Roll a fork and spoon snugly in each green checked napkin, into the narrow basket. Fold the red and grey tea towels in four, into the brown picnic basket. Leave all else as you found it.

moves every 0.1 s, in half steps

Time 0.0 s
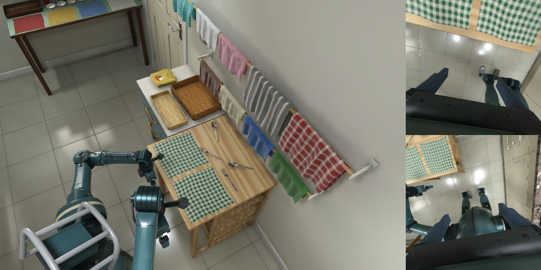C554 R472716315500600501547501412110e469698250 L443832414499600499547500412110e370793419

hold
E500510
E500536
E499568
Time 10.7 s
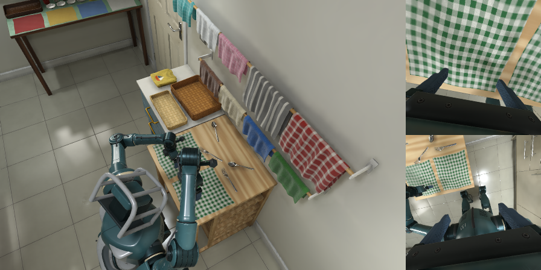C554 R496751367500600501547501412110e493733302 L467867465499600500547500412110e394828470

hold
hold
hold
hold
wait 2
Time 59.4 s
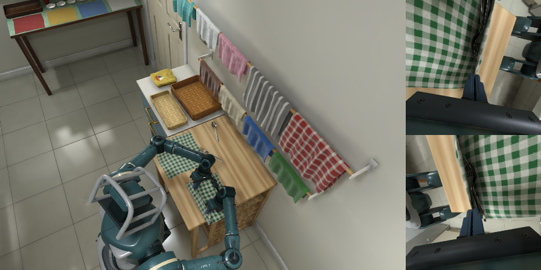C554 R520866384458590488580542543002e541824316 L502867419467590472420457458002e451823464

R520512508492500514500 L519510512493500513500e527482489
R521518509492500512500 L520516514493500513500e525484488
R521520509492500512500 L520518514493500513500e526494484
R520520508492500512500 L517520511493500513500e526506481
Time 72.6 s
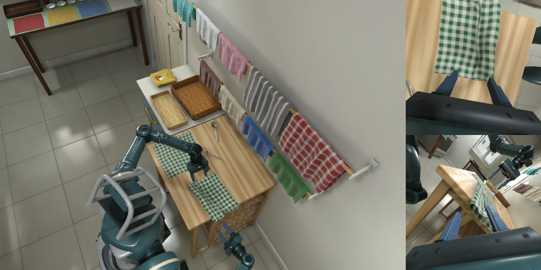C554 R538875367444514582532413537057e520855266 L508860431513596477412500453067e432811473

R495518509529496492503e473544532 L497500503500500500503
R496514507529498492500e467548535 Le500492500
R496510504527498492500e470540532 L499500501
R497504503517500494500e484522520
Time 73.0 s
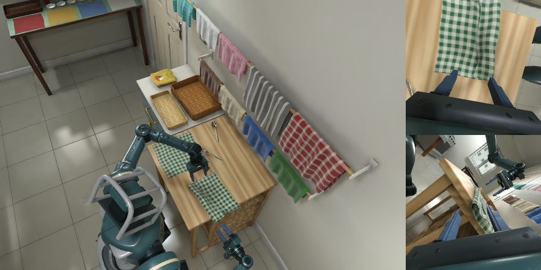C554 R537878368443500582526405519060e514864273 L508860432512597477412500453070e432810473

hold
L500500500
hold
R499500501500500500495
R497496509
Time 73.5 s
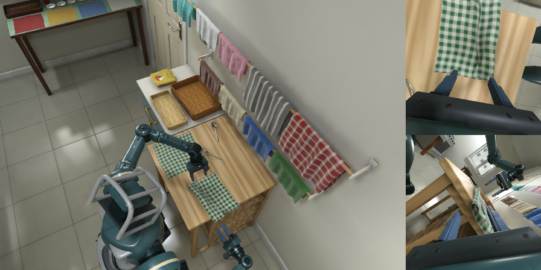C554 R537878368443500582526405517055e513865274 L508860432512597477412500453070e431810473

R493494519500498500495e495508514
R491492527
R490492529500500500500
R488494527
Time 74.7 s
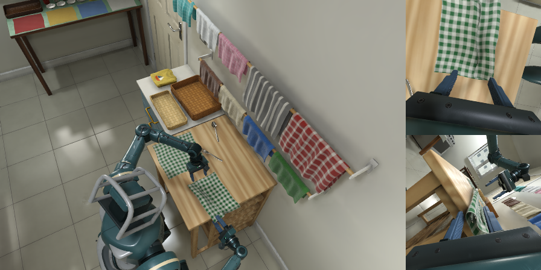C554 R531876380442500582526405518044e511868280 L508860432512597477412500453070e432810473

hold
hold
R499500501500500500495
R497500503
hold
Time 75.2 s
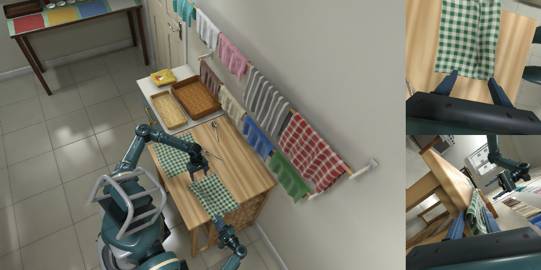C554 R531876380442500582526405518039e511868280 L508860432512597477412500453070e432810473

R497502503500500500495
hold
R499500501500500500495
hold
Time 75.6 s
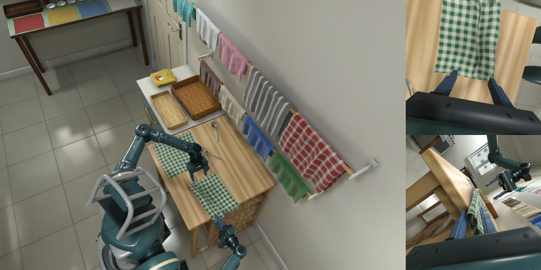C554 R530876381442500582526405518030e511868281 L508860432512597477412500453070e432810473

R500500500500500500495
hold
hold
R500500500500500500494
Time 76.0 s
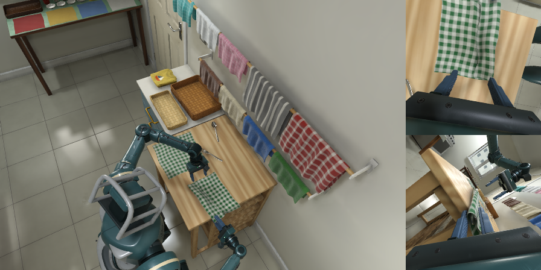C554 R530876381442500582526405518024e511868281 L508860432512597477412500453070e432810473

hold
R500500500500500500494
hold
R500500500500500500496
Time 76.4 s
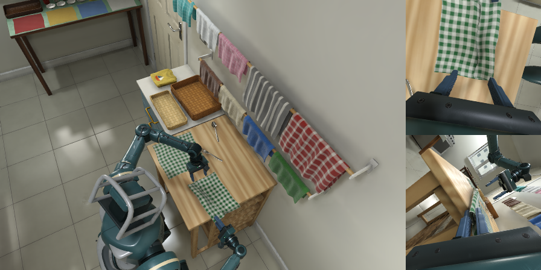C554 R530876381442500582526405518012e511868281 L508860432512597477412500453070e432810473

hold
R500500500500500500497
hold
hold
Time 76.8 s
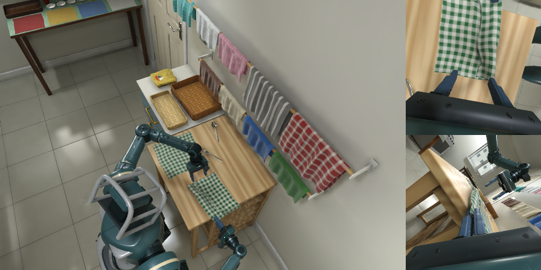C554 R530876381442499582526405517005e511869281 L508860432512597477412500453070e432810473

hold
hold
hold
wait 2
R500500500490500510500
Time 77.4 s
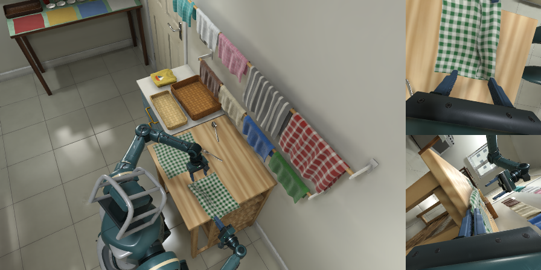C554 R530876381442499582526405517005e511869281 L508860432512597477412500453070e432810473

R501498501481500523500
R503496503478500529500
R503494503480500527500e514488494
R503494500480500527500
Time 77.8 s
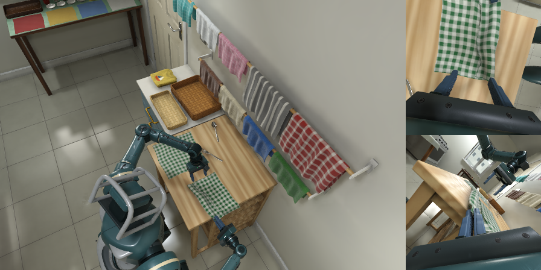C554 R531875381443499582543415530005e513867280 L508860432512597477412500453070e432810473

R503496500478500529500
R503496503481500529500
R503494503481500529500
R504496501481500529500
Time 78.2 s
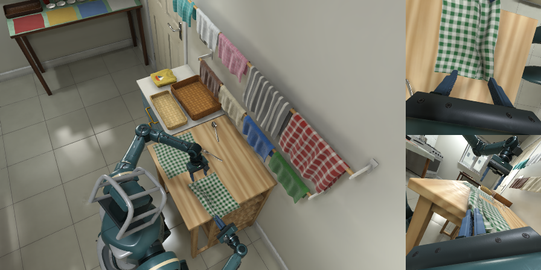C554 R531874381443500582559431542005e514866279 L508860432512597477412500453070e432810473

R504496501481500529500
R503496503480500530500
R501496501478500529500e513490495
R501496501480500527500
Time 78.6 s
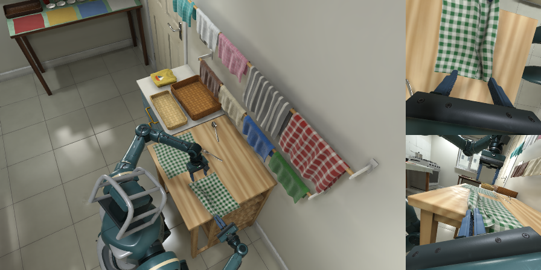C554 R532874382443500582571450550005e516864279 L508860432512597477412500453070e432810473

R504496501481500529500
R503496503481500529500
R504498501481500529500
R503498503481500529500
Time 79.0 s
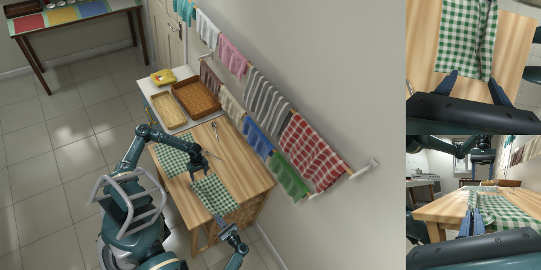C554 R533873382443500582580476556005e518863279 L508860432512597477412500453070e432810473

R503498503481500529500e513488498
R504498501480500527500
R504498501480500527500
R503498503480500527500
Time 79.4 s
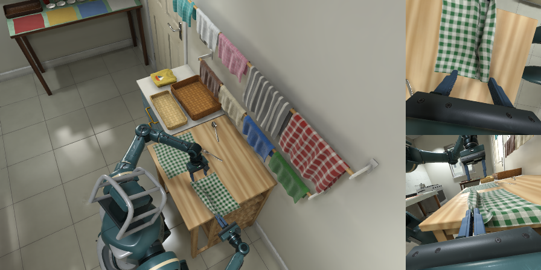C554 R533872383443500582582498557005e520861279 L508860432512597477412500453070e432810473

R503498503481500526500
R503498503489500517500
R501498501496500507500
hold
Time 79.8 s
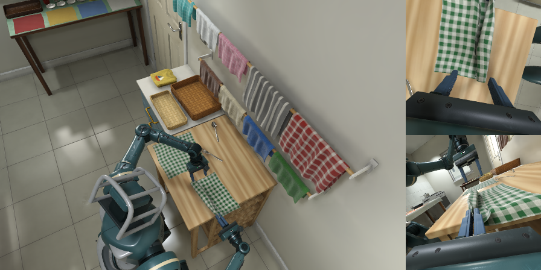C554 R534872383443500582581518557005e521860279 L508860432512597477412500453070e432810473

hold
hold
hold
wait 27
R501500501490500513500
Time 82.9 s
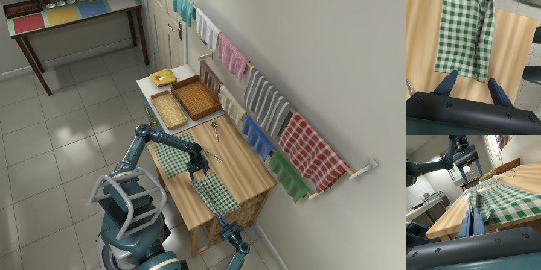C554 R534872383443500582580519556005e521860279 L508860432512597477412500453070e432810473

R503498503482500525500
R506498503478500532500
R506498503478500532500
R504498501478500532500
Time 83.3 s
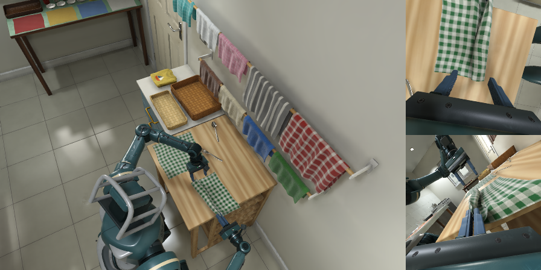C554 R535872384443500582573545552005e522859279 L508860432512597477412500453070e432810473

R504498501477500530500
R504498501480500530500
R504498504480500530500
R504498504478500532500
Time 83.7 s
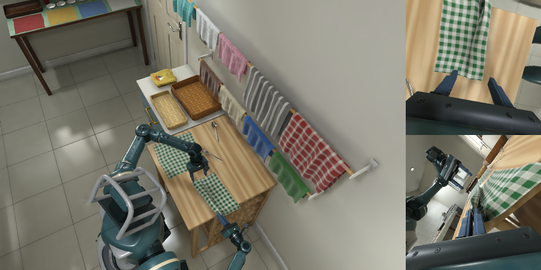C554 R536871384443499582562565544005e523858280 L508860432512597477412500453070e432810473

R503498503477500530500
R503500503477500530500
R503500503480500530500e499504507
R504498504480500530500e495510509
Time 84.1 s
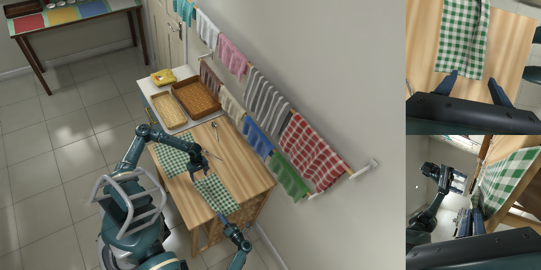C554 R536871385443500582543585530005e524857280 L508860432512597477412500453070e432810473

R503498503478500532500
R503500503477500530500
R504500501478500532500
R506500503480500530500
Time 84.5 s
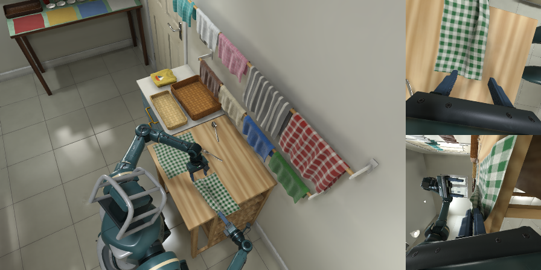C554 R537871385443500582521596515005e525857281 L508860432512597477412500453070e432810473

R503500503480500530500e497504509
R503498503478500529500
R503500503477500530500
R504500501478500532500e502502504
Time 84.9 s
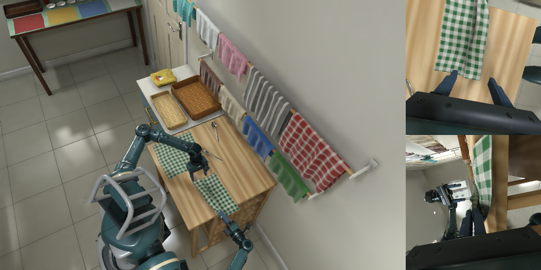C554 R538871386443500582502600501005e525857282 L508860432512597477412500453070e432810473

R503500503478500532500
R503500503478500532500
R503500503480500530500
R501502501480500530500
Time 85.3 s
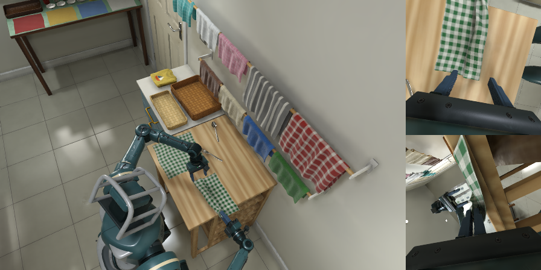C554 R539871387443500582477596484005e525857283 L508860432512597477412500453070e432810473

R501500501480500530500e496506504
R504500501480500530500
R501502501478500532500
R501502501478500532500
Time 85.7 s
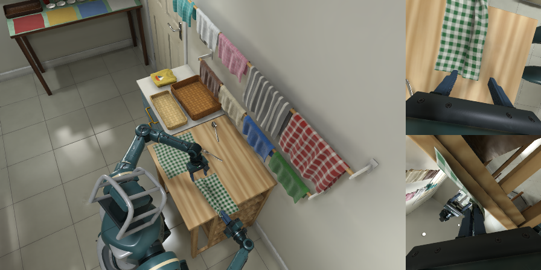C554 R539871387443499582456584470005e525857284 L508860432512597477412500453070e432810473

R501500501478500529500
R501500501486500517500
hold
hold
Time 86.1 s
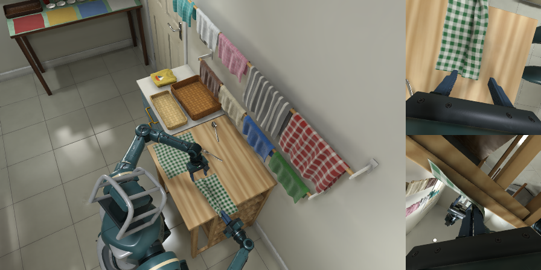C554 R539871387443500582447576463004e526856284 L508860432512597477412500453070e432810473

R500500500500500500500
hold
hold
hold
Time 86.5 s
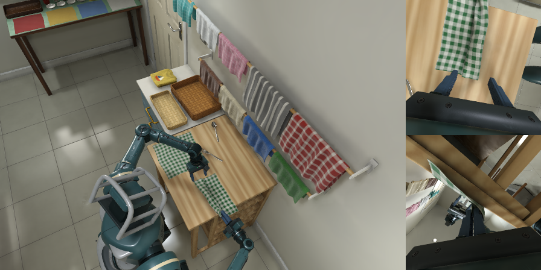C554 R539871387443500582447576463004e526856284 L508860432512597477412500453070e432810473

hold
R503500500492500512500e493508504
R503500500482500525500
R501502501480500530500
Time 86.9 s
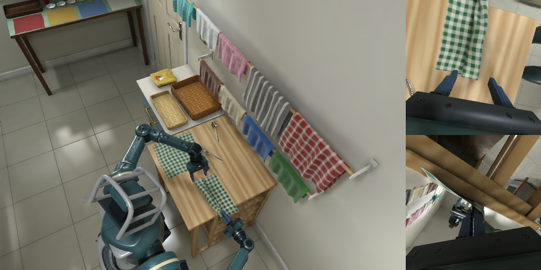C554 R540871387443500582441569459004e525857284 L508860432512597477412500453070e432810473

R501502501480500530500
R501500501480500530500
R503500503478500529500e497504506
R503500503478500529500
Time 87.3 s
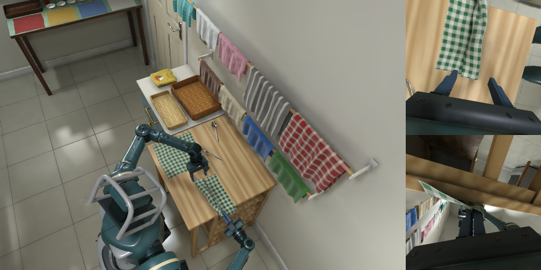C554 R540871388443500582427545449004e526857285 L508860432512597477412500453070e432810473

R501502501480500530500
R503500500481500529500
R501500501480500530500
R501500501480500530500
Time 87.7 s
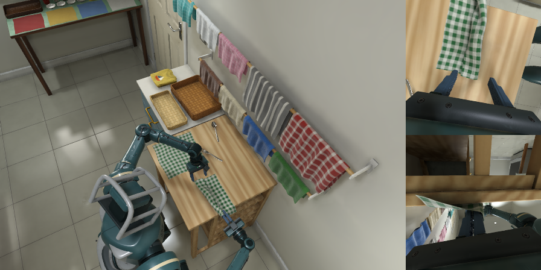C554 R541872388443500582420519444004e526856285 L508860432512597477412500453070e432810473

R501502501480500530500e496504504
R501502501480500527500
R501502501480500530500e496506504
R503500500480500530500
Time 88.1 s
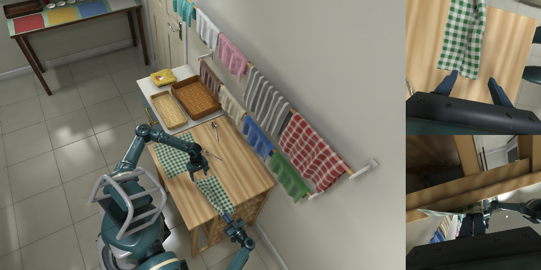C554 R541872388443500582418496443004e526857286 L508860432512597477412500453070e432810473

R501502501480500530500
R501500501480500527500
R501500501478500529500e496504504
R501500501480500530500
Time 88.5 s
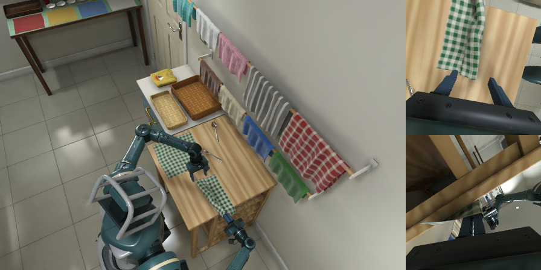C554 R541872388443500582423466446004e526857287 L508860432512597477412500453070e432810473

R500502500480500530500
R501502501481500529500
R501500501481500529500
R501500501480500530500e497506506
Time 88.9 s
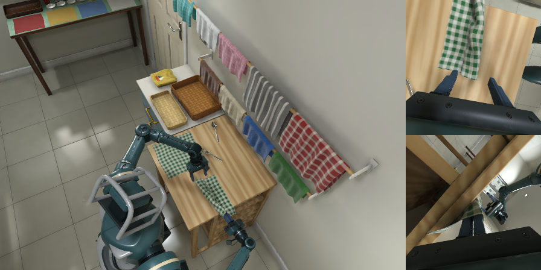C554 R542872389443499582433443453004e526857287 L508860432512597477412500453070e432810473

R501502501478500529500
R501502501478500529500
R501500501480500530500
R501500501480500530500
